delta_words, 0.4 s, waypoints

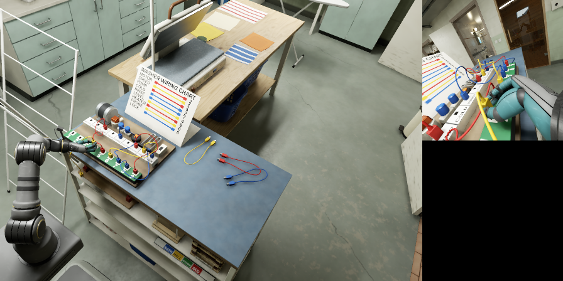R -447 1170 995, 51 39 77, 82 5 -57, 12, tips 11 24 105, 18 48 106, 3 50 105. Base. Camera 2156, 9 73 68, 99 -12 0

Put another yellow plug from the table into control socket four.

R down 11 tipaway 0 close 12t502515496i499490496m500496499 B500500500
